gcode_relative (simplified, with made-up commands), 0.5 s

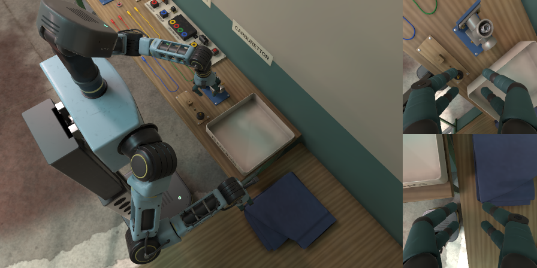R 291 -397 972, 29 -3 -96, -9 -100 0, 40, tips 19 -28 131, 19 28 131, -19 28 131, -19 -28 131. L 449 28 1020, 11 -6 -99, 74 -66 12, 40, tips 19 28 131, 19 -28 131, -19 -28 131, -19 28 131. Base. Camera 35 -499 2074, 24 33 -91, 81 -59 0

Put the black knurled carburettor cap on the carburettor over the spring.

T1 G91 G1 X0.0 Y0.0 Z0.0 A0.0 B0.0 C0.0 S41.0
T2 G91 G1 X-40.5 Y-15.2 Z-64.8 A2.4 B5.1 C31.8 S39.9
